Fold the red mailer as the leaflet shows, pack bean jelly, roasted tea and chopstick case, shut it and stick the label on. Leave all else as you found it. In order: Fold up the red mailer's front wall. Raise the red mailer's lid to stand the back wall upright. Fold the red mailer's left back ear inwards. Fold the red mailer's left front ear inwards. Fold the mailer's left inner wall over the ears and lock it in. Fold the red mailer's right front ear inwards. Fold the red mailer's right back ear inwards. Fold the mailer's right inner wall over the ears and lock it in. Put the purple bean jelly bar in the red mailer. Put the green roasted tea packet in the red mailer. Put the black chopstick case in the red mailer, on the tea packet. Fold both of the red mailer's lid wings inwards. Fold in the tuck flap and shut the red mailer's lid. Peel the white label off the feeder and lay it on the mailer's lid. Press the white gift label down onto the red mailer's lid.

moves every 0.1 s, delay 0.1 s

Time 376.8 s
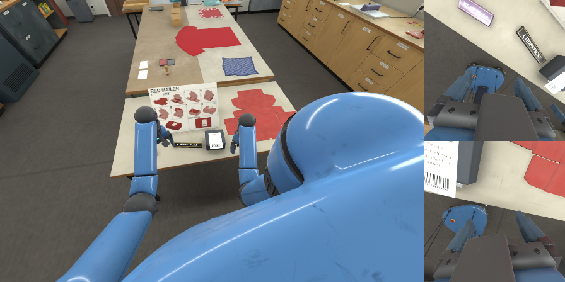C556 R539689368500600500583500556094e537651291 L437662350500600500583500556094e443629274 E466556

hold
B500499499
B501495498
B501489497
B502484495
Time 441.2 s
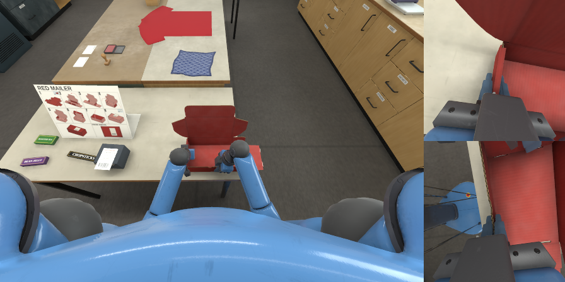C560 R504685316465594499497499600007e553652245 L466689342499586551600501501013e441651237 E500560

L502507500
L501510500502500500500
L501512499
L501515499
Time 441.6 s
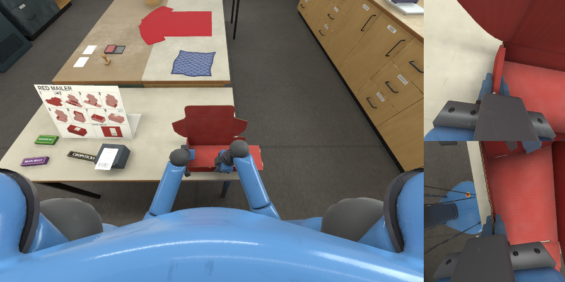C560 R504686316466594500497499600007e553652245 L466690343499585553600500501014e441651237 E500560

L501516499
hold
L501515499501500500510
hold
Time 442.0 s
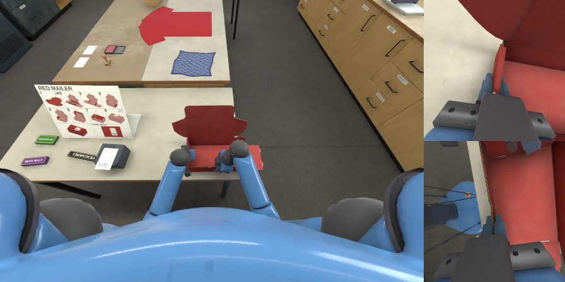C560 R504686317466594500497499600007e553652246 L466691343499586552600500501014e441651238 E500560

hold
hold
hold
L500513501504499501490
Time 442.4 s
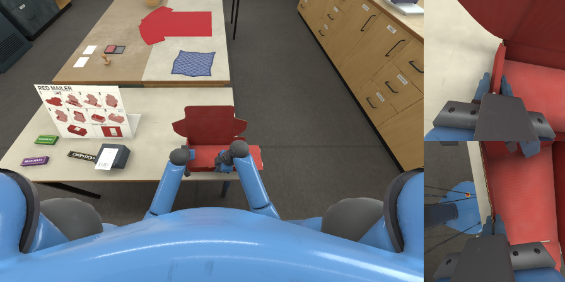C560 R504686316466594500497499600007e553652246 L466691343501586550600499500024e442651238 E500560

hold
hold
hold
hold
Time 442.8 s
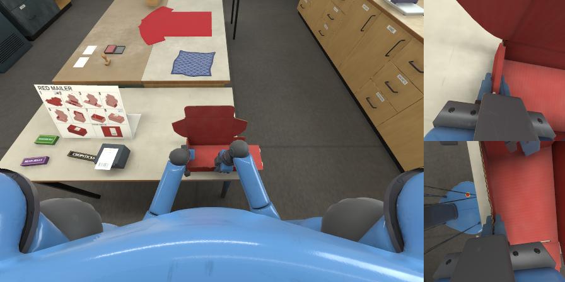C560 R504686317466594500497499600007e553652246 L466691343500586551600499501015e442651238 E500560

hold
hold
hold
hold
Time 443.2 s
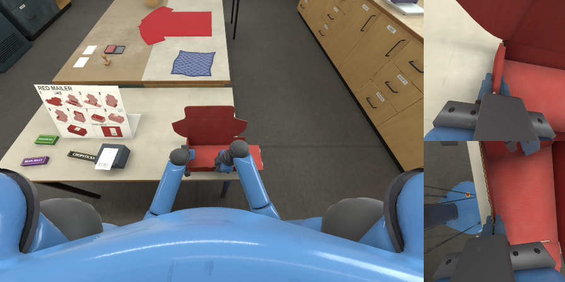C560 R504686317466594500497499600007e553652246 L466691343500586551600500501015e442651238 E500560

hold
hold
L500512500503500501511
L501508500
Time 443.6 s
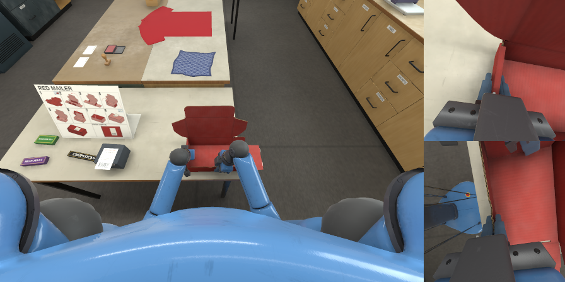C560 R504686316466594500497499600007e553652246 L466691343500586550600500500015e442651238 E500560

L502504500502499500500
L503499501501499500500
L503496501501499500509
L503497502
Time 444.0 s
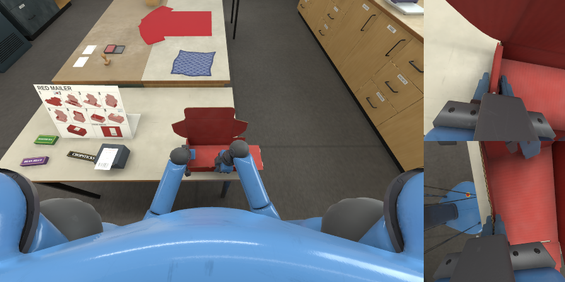C560 R504685316466594500497499600007e553652245 L467690342500587549600500501028e442651238 E500560

L502500501501500500472
L500501501501500500500
L499501501
L500501501
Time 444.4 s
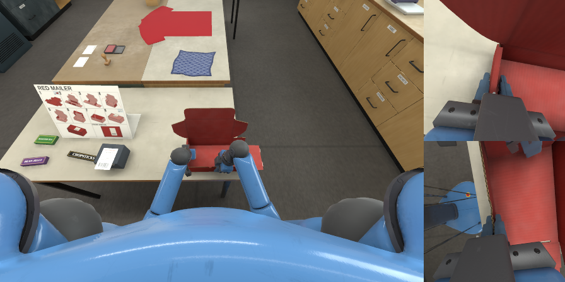C560 R505685316466594499497500600007e553652245 L466690342500587550600500501014e442651238 E500560

L501500500
L501499500
L500498500
L500496500
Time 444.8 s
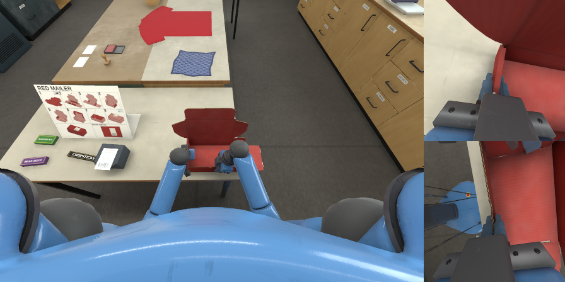C560 R504685316466594499497500600007e553652245 L466690342499586550600500501013e442651238 E500560

L500495500
hold
hold
hold
L502498501499500500507
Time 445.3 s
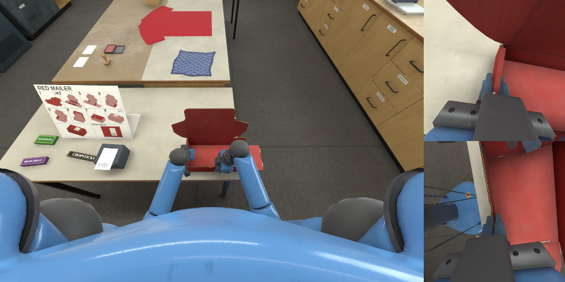C560 R504685316465594499497500600007e553652245 L466689342499586551600500501013e441651237 E500560

hold
L501500500500500499500
L501504500501500499500
L502507500502500500500
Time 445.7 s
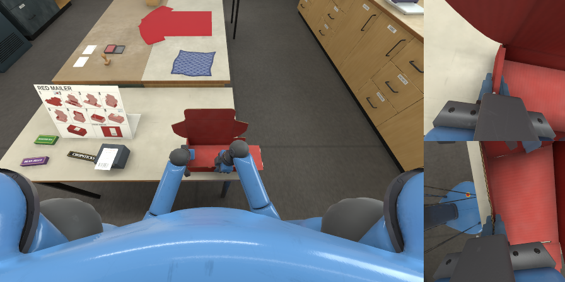C560 R504686316466594500497499600007e553652245 L466690342499586552600500501014e441651237 E500560

L501510500502500500500
L501512499
L501515499
L501516499
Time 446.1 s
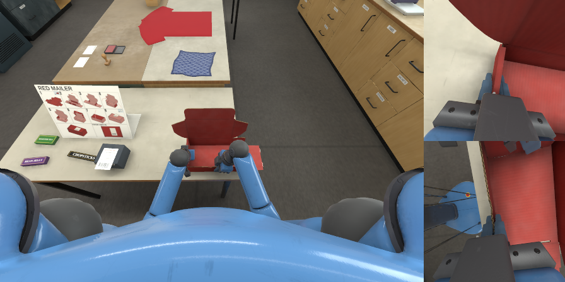C560 R504686317466594500497499600007e553652246 L466691343499585552600500501014e441651237 E500560

hold
L501514500502500500490
L501514500
hold
hold
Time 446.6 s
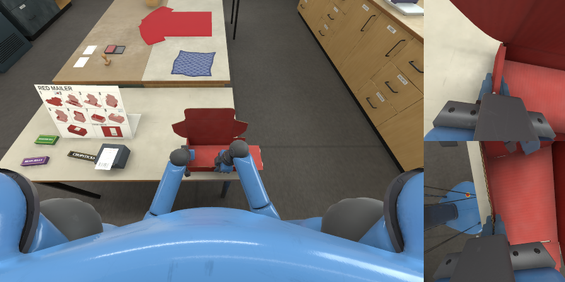C560 R504686317466594500497499600007e553652246 L466691343500586552600500501014e442651238 E500560

hold
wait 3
R499504500499499500519 L502512500
R500504501499500500500 L502510500
R501504501499501500500 L503508499
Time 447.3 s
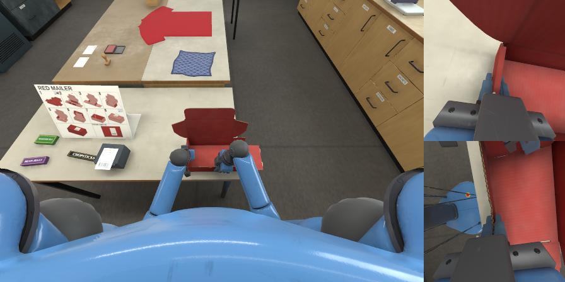C560 R504685316466594500498500600007e553652246 L466691343499586552600500501013e442651238 E500560

R503501502499501500500 L503506499
R507490502
R510475501500500500500 L502505500
R511469500502501501500
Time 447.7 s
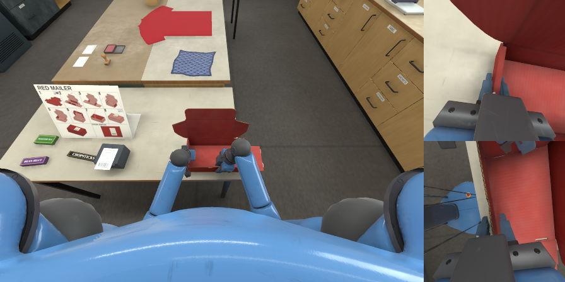C560 R507680316466594500499500600026e553652246 L466691342500586552600500500013e441651237 E500560

R511471500503504502500
R512482499497515502500
R515493497491526502474
R521499491489532501500
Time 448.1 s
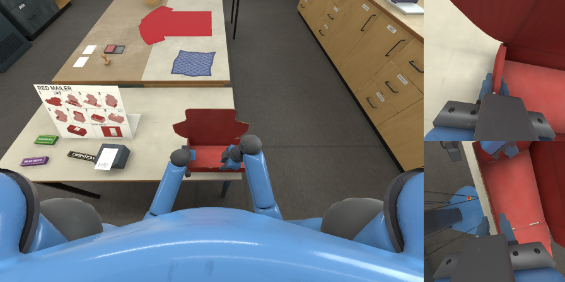C560 R513671316463593504522504598026e553652244 L467691342500586552600500500013e441651237 E500560

R527502485489534500500
R529508485489534500500
R529515487489534501500
R531523491491534501500
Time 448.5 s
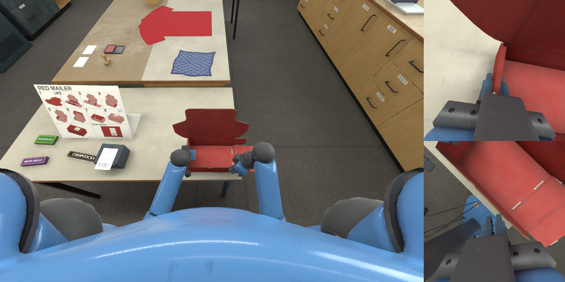C560 R525675309465593507568520571000e554651232 L467691342500586552600500500013e441651237 E500560

R532527495494533501500
R531525496497532501500
R527520497500531500500
R520515498500530499500
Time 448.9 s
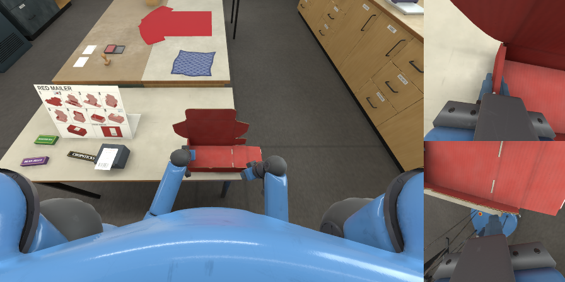C560 R538685307469593518593525528000e550647219 L467691342500586552600500500013e441651237 E500560

R513510503498526499500
R506506517499515500500
R501503531500505500500
R497501537
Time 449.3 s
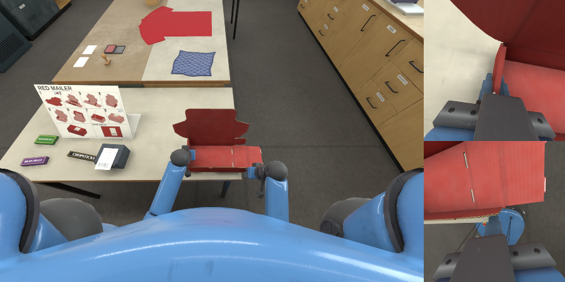C560 R542688314475594524597525504000e551648222 L467691342500586552600500500013e441651237 E500560

R493500537
R485500532
R477500526
R470500518
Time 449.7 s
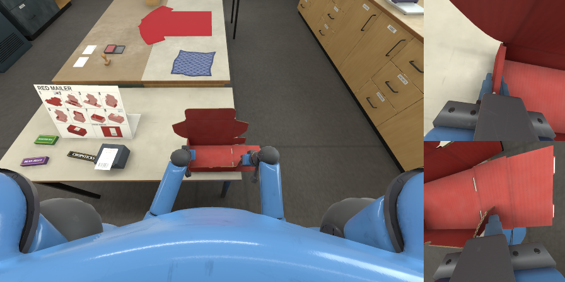C560 R535689328475594524597524504000e553651236 L466691342499586551600500501013e441651237 E500560

R466500510
R466499500
R468499491
R473500483
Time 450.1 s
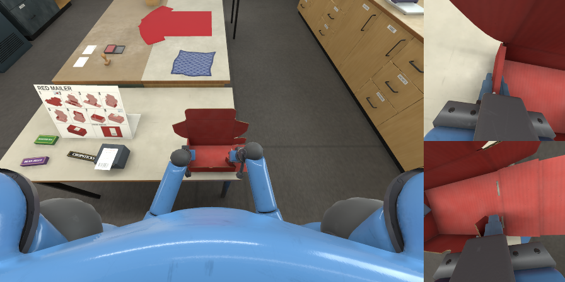C560 R520688328476594524597524504000e554651239 L467691342499586551600500501013e441651237 E500560

R479501479
R488500486
hold
hold
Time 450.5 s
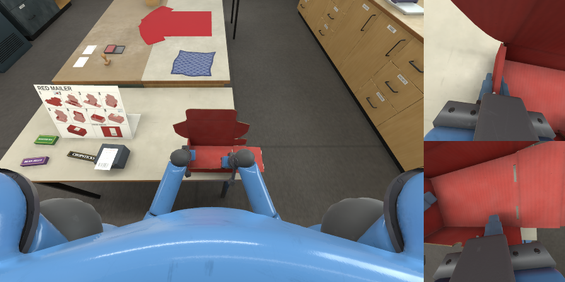C560 R514688322475594524597525504000e556651235 L467691342500586551600500499013e441651237 E500560

hold
R514501513
R530501525
R539500522
R541500515500500501500
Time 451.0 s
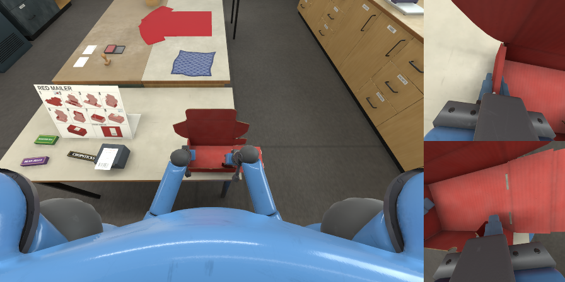C560 R523688329475594524597525504000e554651239 L467691342500586551600500500013e441651237 E500560

R539500518498498510500
R534499528496496519500
R529499539497496521500
R525500545499497519500
